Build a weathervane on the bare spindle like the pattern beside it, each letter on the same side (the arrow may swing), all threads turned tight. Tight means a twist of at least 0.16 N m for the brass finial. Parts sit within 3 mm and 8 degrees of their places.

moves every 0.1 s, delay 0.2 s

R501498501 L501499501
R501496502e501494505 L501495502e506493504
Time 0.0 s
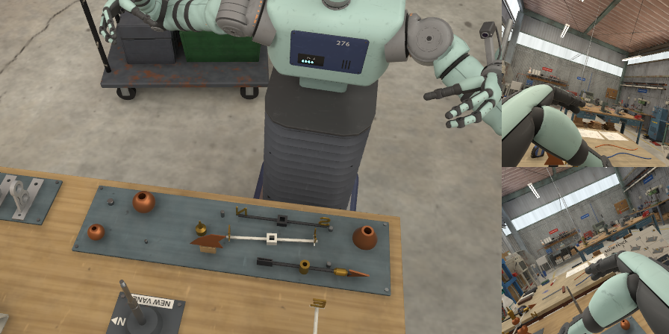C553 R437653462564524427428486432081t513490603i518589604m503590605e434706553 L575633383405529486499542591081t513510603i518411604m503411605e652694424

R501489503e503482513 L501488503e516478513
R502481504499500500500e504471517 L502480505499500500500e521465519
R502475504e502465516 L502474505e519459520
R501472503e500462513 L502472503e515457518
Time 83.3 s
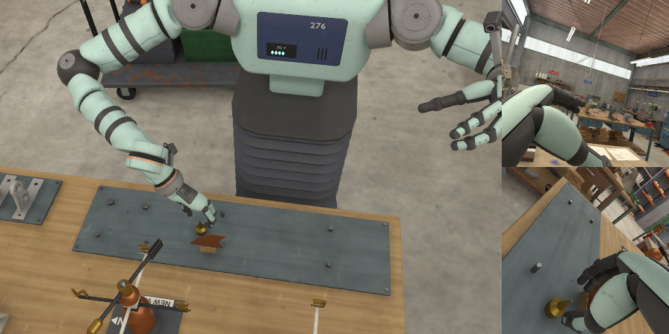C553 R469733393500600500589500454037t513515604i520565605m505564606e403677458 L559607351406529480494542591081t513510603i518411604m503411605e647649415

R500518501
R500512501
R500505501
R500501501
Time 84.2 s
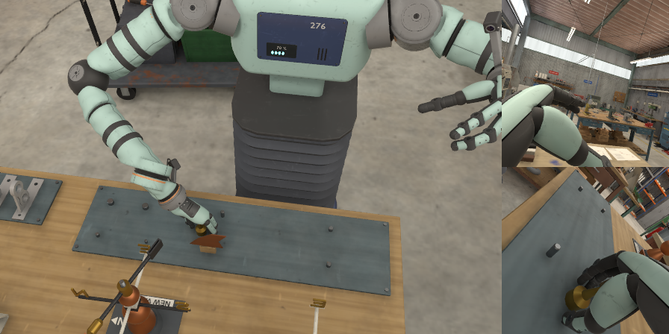C553 R469745393500600500589500454037t513515604i520564605m505563606e406684459 L559607351406529480494542591081t513510603i518411604m503411605e647649415

Rt500505500i500495500m500494500
Rt500504500i500495500m500494500
Rt500504500i500495500m500494500
Rt500502500i500495500m500494500
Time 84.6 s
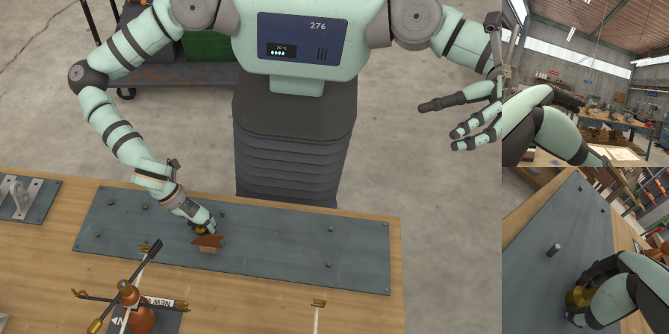C553 R469745393500600500589500454024t513521604i520558605m505557606e406684459 L559607351406529480494542591081t513510603i518411604m503411605e647649415

Rt500499500i500494500m500499499
Rt500504499i500498499m500497498
Rt501512497i499497498m500495497
Rt501517495i499496498m500493497
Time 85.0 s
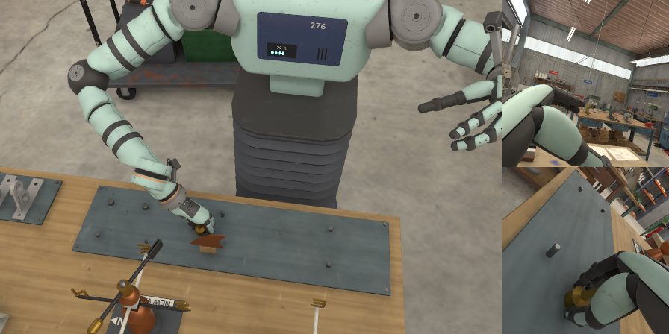C553 R469745393500600500589500454021t513520605i520554606m505553606e406684459 L559607351406529480494542591081t513510603i518411604m503411605e647649415

Rt501513497m500495499
R500497501m499495498
R500488501m499494498
R500478501
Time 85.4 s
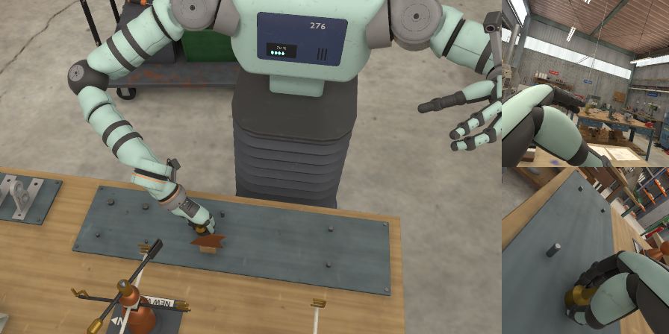C553 R469745393500600500589500454018t513523604i520555605m506553605e406684459 L559607351406529480494542591081t513510603i518411604m503411605e647649415

R501469501
R500462501i499494499
R500453501t501513496i499493498m500493497
R500447500t501515496i499492498
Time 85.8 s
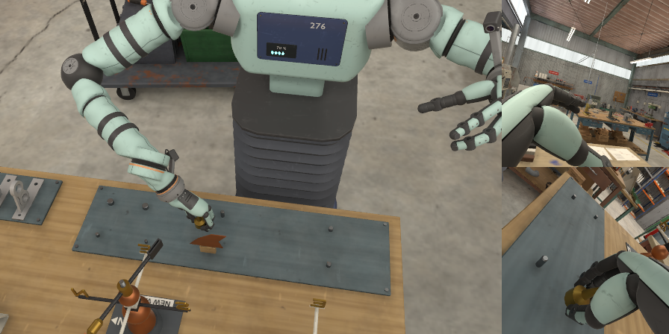C553 R469735393500600500589500454018t513523604i520555605m505553605e403680458 L559607351406529480494542591081t513510603i518411604m503411605e647649415

R499445497t501516495m500492497
R496447491
R490453480
R485461469
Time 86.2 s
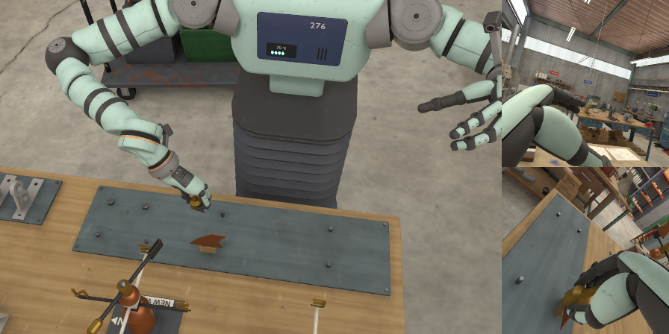C553 R469712392500600500589500454018t513523604i520554605m505552605e400666456 L559607351406529480494542591081t513510603i518411604m503411605e647649415

R481468461
R479473458
R479474457
R479475456
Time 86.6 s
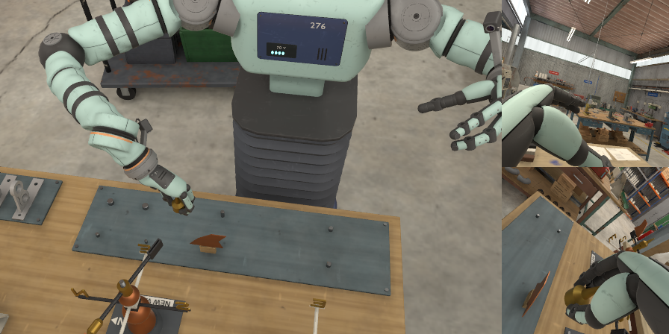C553 R462696377501600500589500454017t513524604i520554605m505553605e401659449 L559607351406529480493542591081t513510603i518411604m503411605e647649415

R479479455
R478484454
R477492453
R478500454
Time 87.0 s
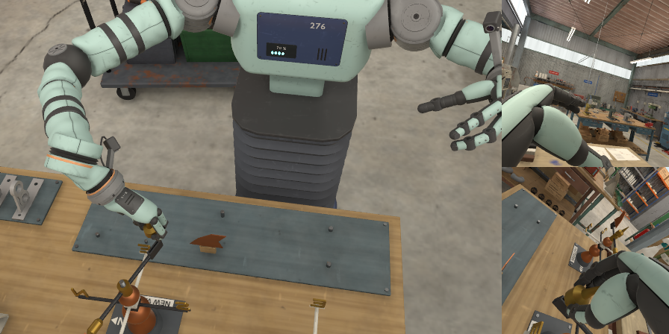C553 R452687357501600501589499454017t513524604i520554605m505553605e408656436 L559607351406529480493542591081t513510603i518411604m503411605e647649415

R482504463
R487505475
R493502488
hold
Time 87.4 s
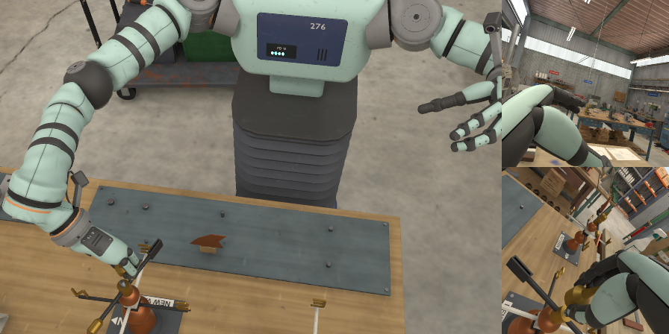C553 R443687339502600501589499454017t513524604i521554605m505553605e422653420 L559607351406529480493542591081t513510603i518411604m503411605e647649415

hold
hold
hold
hold
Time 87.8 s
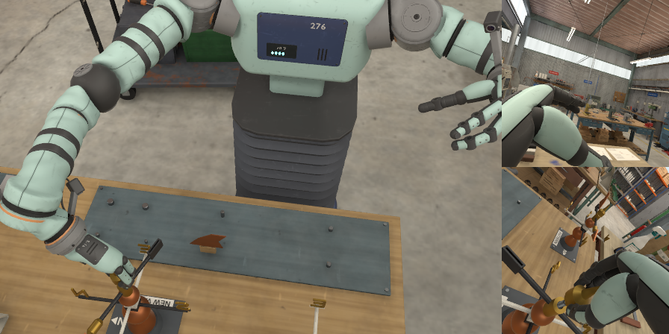C553 R442687337501600500589499454017t513524604i521554605m505553605e426652417 L559607351406529480494542591081t513510603i518411604m503411605e647649415

R501500502
hold
hold
hold
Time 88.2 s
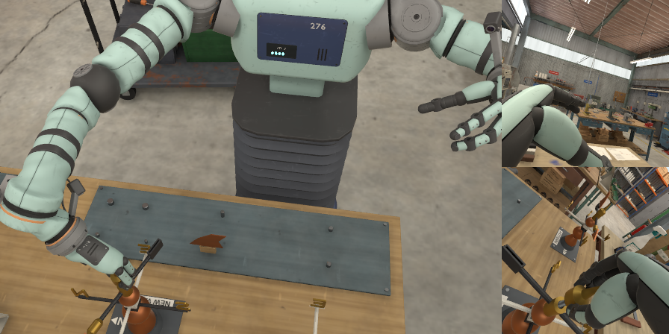C553 R442688336500600500589500454017t513524604i521554605m505553605e426652417 L559607351406529480494542591081t513510603i518411604m503411605e647649415

R500505503i498491497m500493497
R500510503
R500510502
R501508502
R500505502
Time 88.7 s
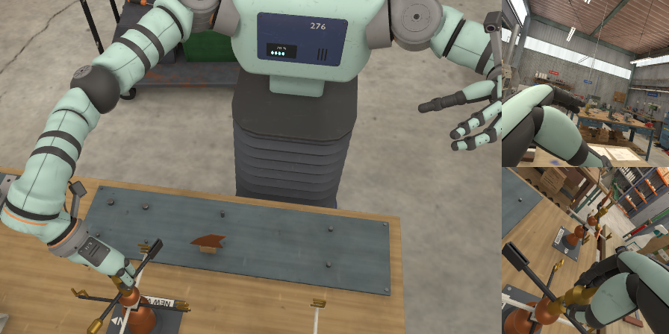C553 R442691337500600500589500454017t513524604i520554605m506553605e426654417 L559607351406529480494542591081t513510603i518411604m503411605e647649415

hold
hold
hold
R500500502500522500500
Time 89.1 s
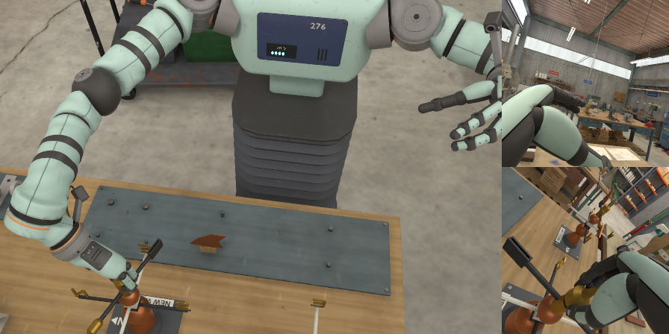C553 R442693337500600500589500454018t513523604i520554605m506553605e426655417 L559607351406529480493542591081t513510603i518411604m503411605e647649415

R500500502500544501500
R499499503500551500500
R500500503500551499500
R501500502500551499500
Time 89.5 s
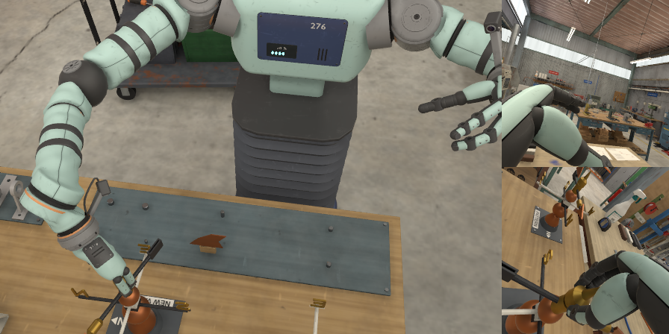C553 R442693337499600500562501422018t512524604i520554605m506553605e418656424 L559607351406529480494542591081t513510603i518411604m503411605e647649415

R501500502499552500500
R501500502499552500500t504515496i499492498
R501500501500552500500
R501500501500552500500
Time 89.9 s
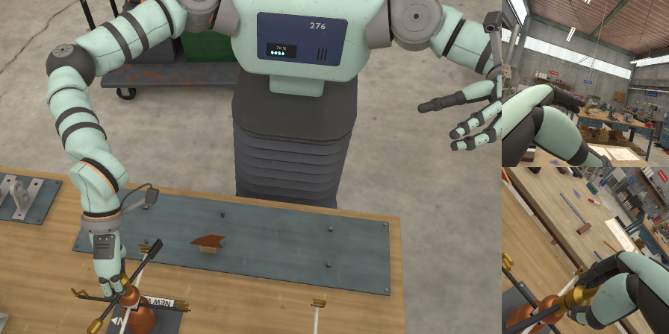C553 R442693337500600500489500401017t511524604i520554605m506553605e413650429 L559607351406529480494542591081t513510603i518411604m503411605e647649415

R501500501500552500500
R501500501500552500500
R501500501500552501500t505516495
R501500500500552501500
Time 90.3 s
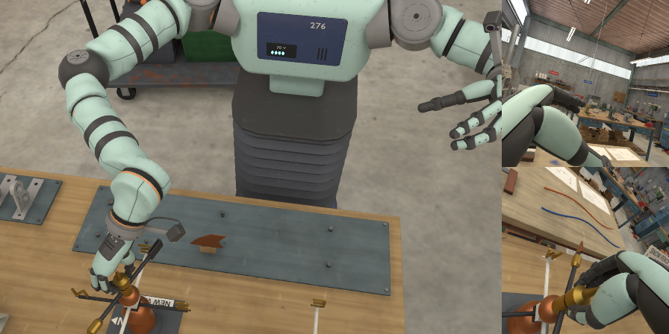C553 R442693337501600500422501437018t512524604i520554605m506553605e422647420 L559607351406529480493542591081t513510603i518411604m503411605e647649415

R500499500500549501500
R500499501500530501500
R500499501500511501500
hold
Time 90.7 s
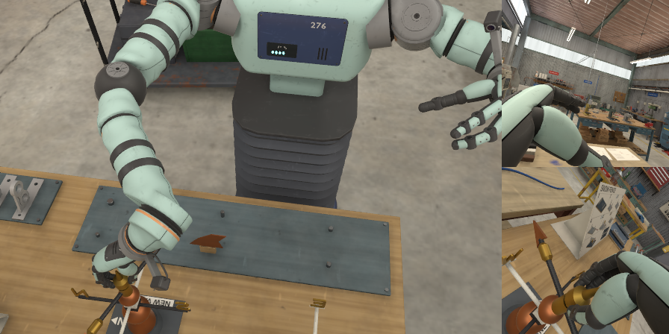C553 R442693337500600500400500504018t512523604i520554605m506553605e441645408 L559607351406529480493542591081t513510603i518411604m503411605e647649415

hold
R500499501500498500500t504512497i499494498m499494498
R500498501500496500500t501504499i499498499m500498499
R500498501500493500500t500499500i500501500m500501500
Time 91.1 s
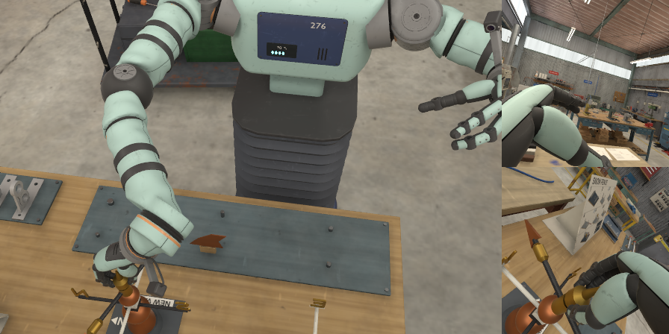C553 R442693337500600500400500508018t512524604i520554605m506553605e444645407 L559607351406529480493542591081t513510603i518411604m503411605e647649415

R500497501500488500500t500499500i500501500
R500498501499472499500t500498500i500502500m500502500
R500498501500457499500t500498500i500502500m500502500e459502522
R500498502500450499500t500495500i500504500m500506500
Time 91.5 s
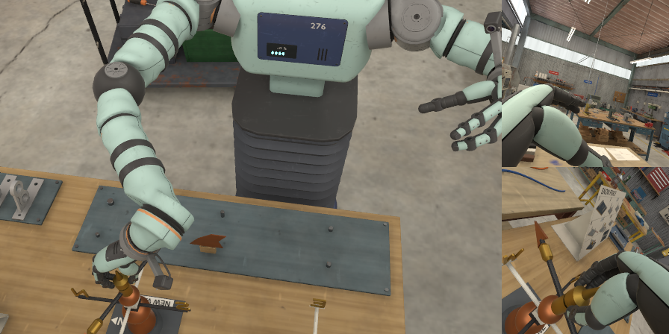C553 R442693337499600500400499491021t512522604i520556605m505555606e441644409 L559607351406529480494542591081t513510603i518411604m503411605e647649415

R500498502500449499500t500497500i500504500m500506499
R499498502500449500500m500504499
R499498501500449499500i500501500m500501500
R499499501500449499500
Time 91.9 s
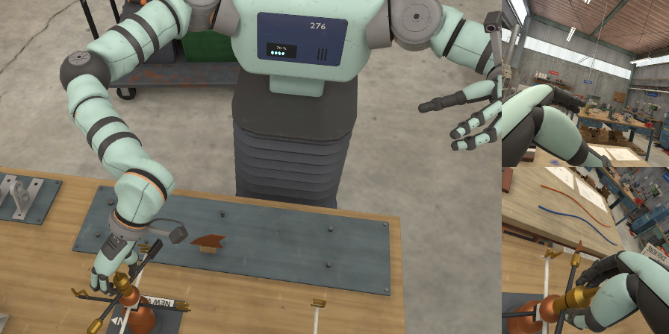C553 R443693337500600501433500426030t512518604i520560605m505561605e423646419 L559607351406529480494542591081t513510603i518411604m503411605e647649415

R499499501499449499500
R499499501500449499500
R499499501500449499500
R499498500500449499500
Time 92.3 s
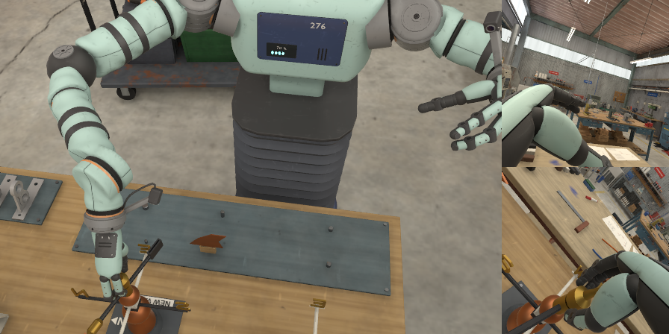C553 R443693338499600500505501400030t512518604i520561605m505561605e413651429 L559607351406529480494542591081t513510603i518411604m503411605e647649415

R500498500500449499500
R500499501500449500500
R501499501499453500500
R502499502499470500500
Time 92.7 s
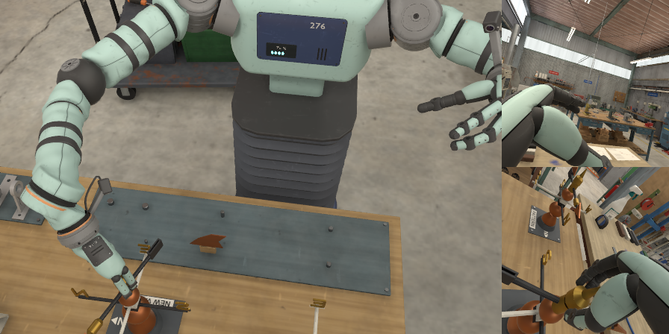C553 R442693337500600501573501432030t512518604i520561605m505561605e417656425 L559607351406529480494542591081t513510603i518411604m503411605e647649415

R502498503500488500500
hold
R499498503500500501500
R499499502t501502500i500498500m500498500
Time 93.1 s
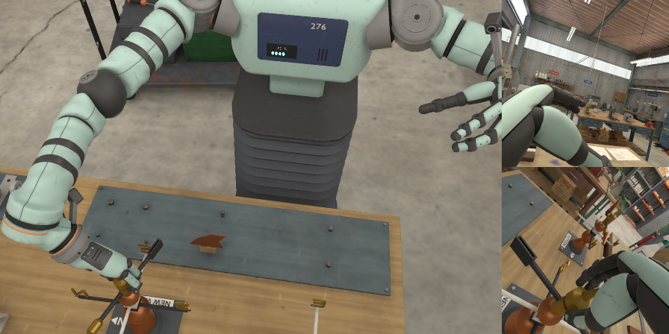C553 R443693337501600500593499463030t512518604i520561605m505561605e429654415 L559607351406529480493542591081t513510603i518411604m503411605e647649415

Rt501505500i500495500m500495500
Ri500495500m500495500
Rt500504500i500495500m500495500
Rt500499500i500495500m500495500
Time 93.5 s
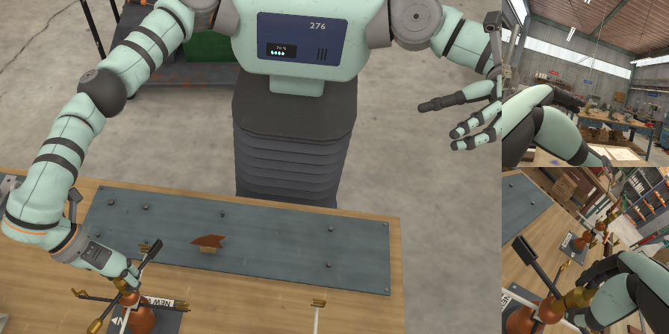C553 R442693337500600500593500463025t513521604i520558605m505558605e430654415 L559607351406529480494542591081t513510603i518411604m503411605e647649415

Ri500495500m500495500
Rt500503499i499499499m500499499
Rt501510498i499497499m500497498
Rt501516496i499495498m500494497
Rt501517496i499493498m499493497
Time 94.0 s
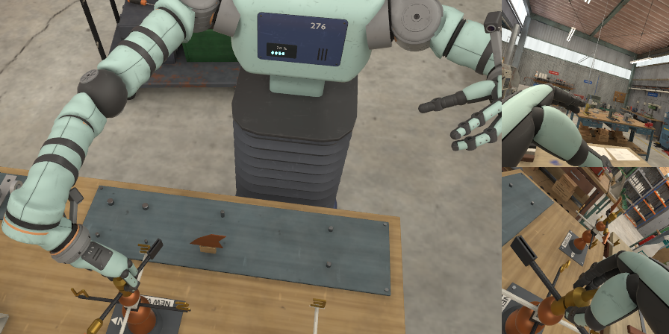C553 R443693337500600500593500463021t513521604i520553606m505554606e430654415 L559607351406529480493542591081t513510603i518411604m503411605e647649415

R500498502500503500500i499492498m499492497
R500498501500520500500m499491497
R500498501500539500500
R499499502500549500500m500492497e463497532
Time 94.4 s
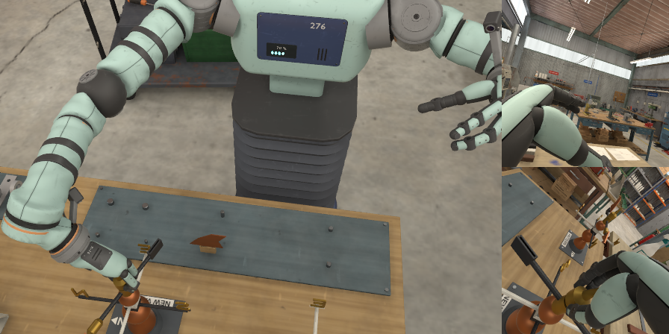C553 R442693337500600500592500462018t513524604i520554605m505555605e429654415 L559607351406529480494542591081t513510603i518411604m503411605e647649415

R500499502499552500500
R500499502499552500500
R500499502499553499500
R500499502499553499500
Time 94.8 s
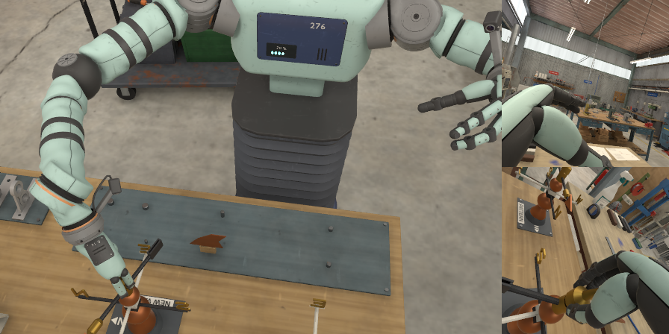C553 R442693337499600501548501412018t513524604i521553605m505555605e414653428 L559607351406529480494542591081t513510603i518411604m503411605e647649415

R500499502499553500500
R500499502500553500500
R500499502500554500500
R500499501500554501500
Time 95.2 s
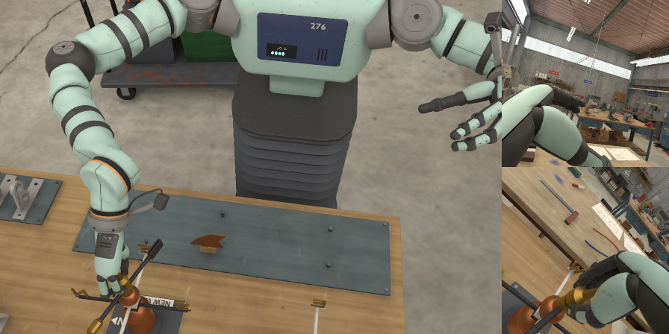C553 R442693337500600500471500404018t512524604i521554606m505555605e415647427 L559607351406529480494542591081t513510603i518411604m503411605e647649415

R500499502500553501500
R500499502500553501500
R500499502501552501500
R500498502501535501500
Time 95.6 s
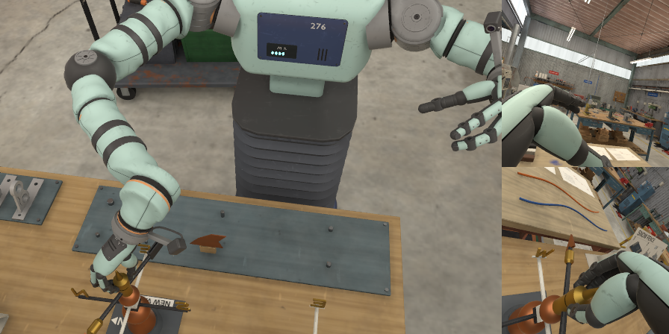C553 R442693337501600500411501455018t513524604i521554606m505555605e428644415 L559607351406529480493542591081t513510603i518411604m503411605e647649415

R500498502500514501500
hold
hold
R500498503500498500500t502512496m500492497
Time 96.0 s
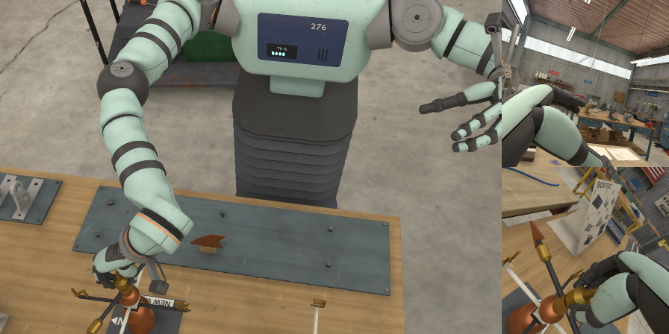C553 R442693337500600500400500505018t512524604i521554606m505555605e443643408 L559607351406529480493542591081t513510603i518411604m503411605e647649415

R500498503500496500500t501505499i499497499m500497499
R500499502500493500500t499500500i500501500m500501500
R500499502500488500500t499499500i500501500
R500499502500473500500t499498500i500502500m500502500
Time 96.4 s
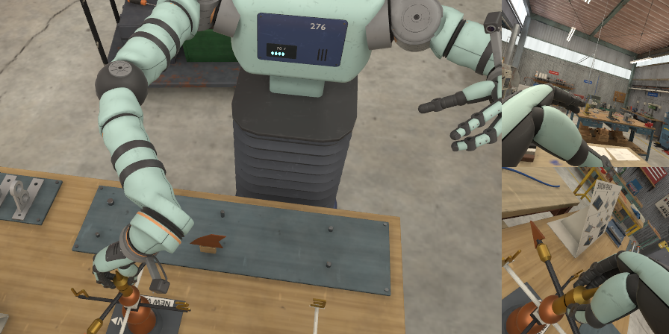C553 R442693337500600500400500503018t513524604i521554606m505555605e442643408 L559607351406529480494542591081t513510603i518411604m503411605e647649415

R499498502500457500500t499498500i500502500m500502500
R498498502500451499500t500495500i500504500m500504500
R498499502500450499500t500496500i499505500m500504500
R499499502500449499500m500502500e467507527
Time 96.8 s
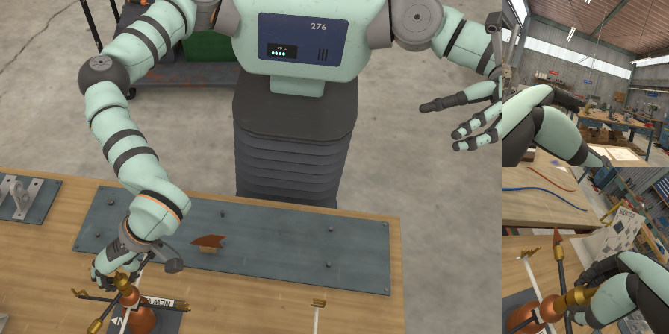C553 R443693337499600500407499463023t513522605i521557606m505558606e431644414 L559607351406529480494542591081t513510603i518411604m503411605e647649415

R500498501500449499500i499501500
R500498501500450499500
R499499501500450499500
R499499501500450499500
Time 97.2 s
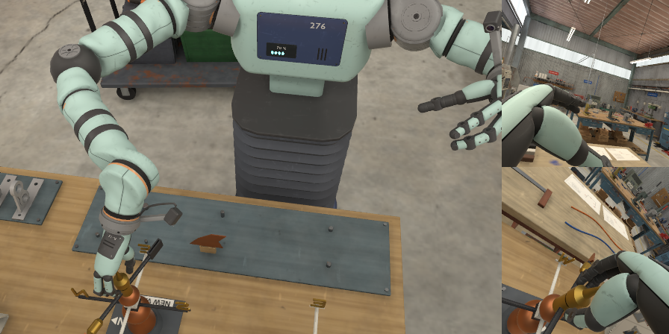C553 R443693338500600501460501409031t512518604i520562606m505561606e416647425 L559607351406529480494542591081t513510603i518411604m503411605e647649415

R499499500499450499500
R499499500499449499500
R499498501500449499500
R500498501500450500500
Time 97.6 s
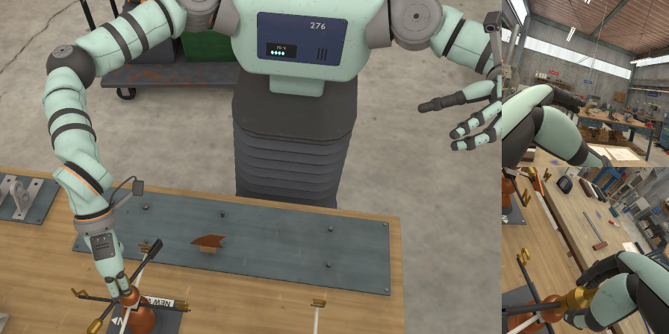C553 R442693338499600500534501406030t512518604i520561606m505561606e413652429 L559607351406529480494542591081t513510603i518411604m503411605e647649415

R501499500500454500500
R502499501500470500500
R502498503
R500498503500498501500
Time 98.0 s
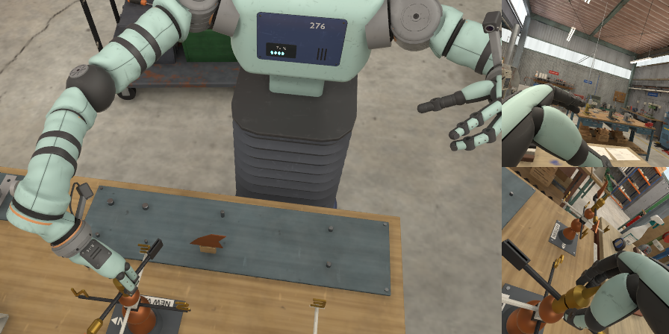C553 R442693337501600500589500454030t512518604i520561606m505561606e426655417 L559607351406529480493542591081t513510603i518411604m503411605e647649415

R499498503
hold
hold
hold
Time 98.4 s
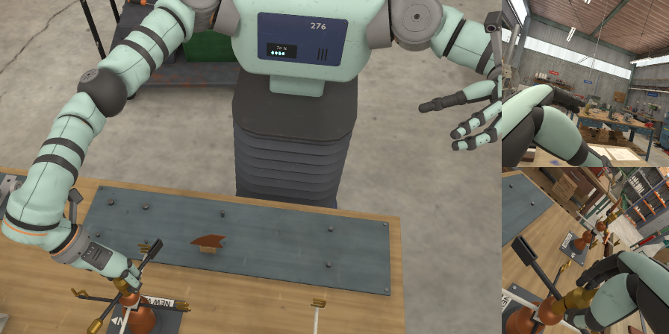C553 R442693337501600500593500463030t512518604i520561606m505561606e430653415 L559607351406529480494542591081t513510603i518411604m503411605e647649415

hold
hold
hold
Rt500505500i500493499m500494499
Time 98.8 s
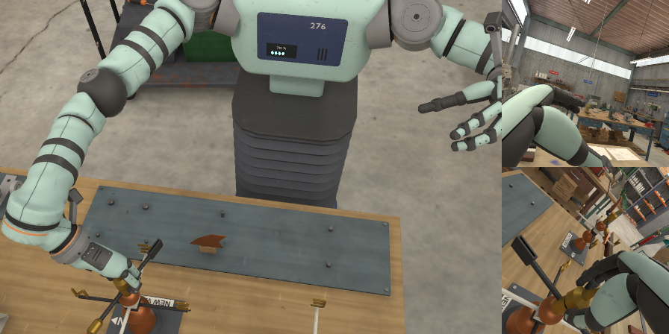C553 R442693337500600501593500463030t512518604i520561606m505561606e430653415 L559607351406529480494542591081t513510603i518411604m503411605e647649415

hold
R501498502t500505500i500494500m500494500
R501498502t500505500i500495500m500495500
Rt501500500i500501500m500495500
Rt501504499i500498499m500499499
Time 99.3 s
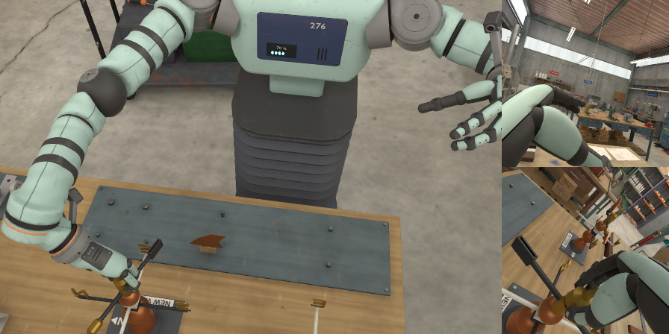C553 R442693337500600500593500463022t512521605i520555605m505556605e430653415 L559607351406529480494542591081t513510603i518411604m503411605e647649415

Rt501510497i499495498m500497498
Rt501516495i499492498m500494497
R500498502500510500500t501513497i499494499m500495498
R500498502500530500500m500495498
R500498502499545500500
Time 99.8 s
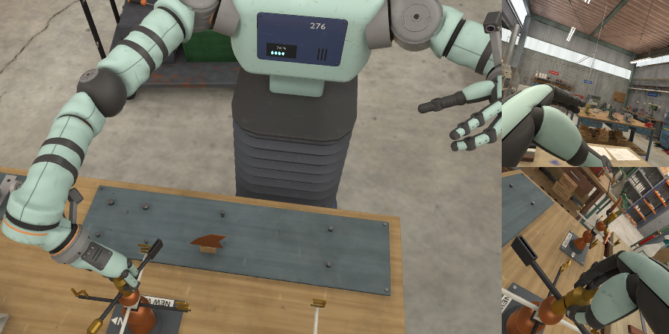C553 R442693337500600501592500461019t512523604i520554605m506554605e430653415 L559607351406529480494542591081t513510603i518411604m503411605e647649415

R500498503499551500500t502514496i499493498m499494498
R500499502499552500500t503516495i499492497m499493497e479483519
R501499502500552500500m499492497
R501498502500553499500m500492497
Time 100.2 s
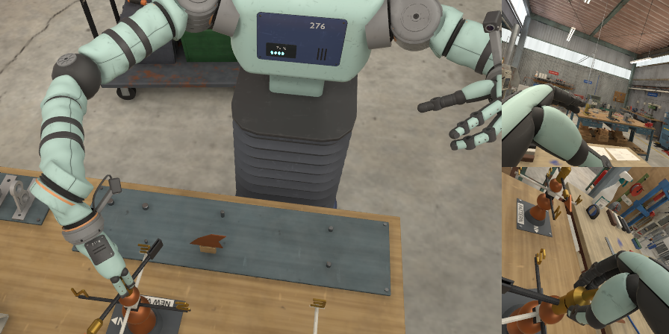C553 R442693337499600501548501412018t511524604i520554606m505555605e415654427 L559607351406529480494542591081t513510603i518411604m503411605e647649416

R501498501499553500500
R501498502499553501500
R500498502500554500500
R500498501500554500500
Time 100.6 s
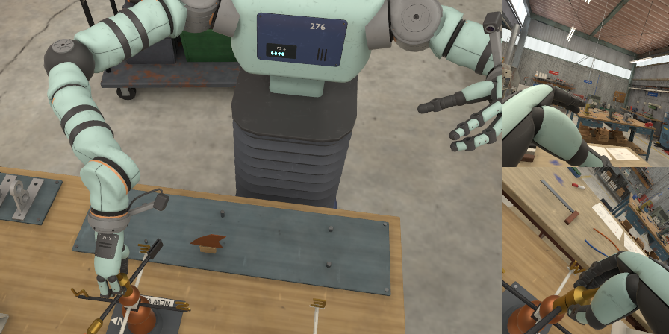C553 R442693337500600500471500404018t511524604i521554605m505555605e414646428 L559607351406529480494542591081t513510603i518411604m503411605e647649415

R501498501500553501500
R501498501501553501500
R500498501501554501500t503514496i498490497
R500498502501545501500
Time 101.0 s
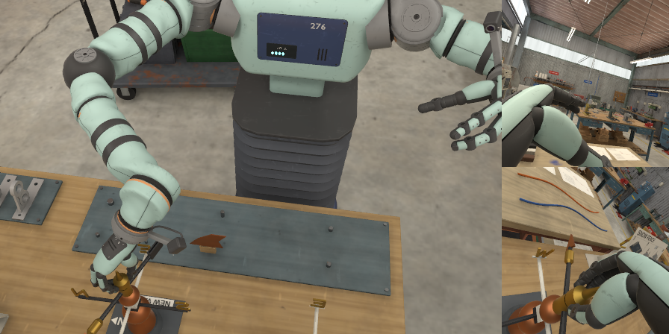C553 R442693337501600499411501455018t512524604i521555605m505554605e426643417 L559607351406529480493542591081t513510603i518411604m503411605e647649415

R501498502500524501500
R500498502500507501500
hold
hold
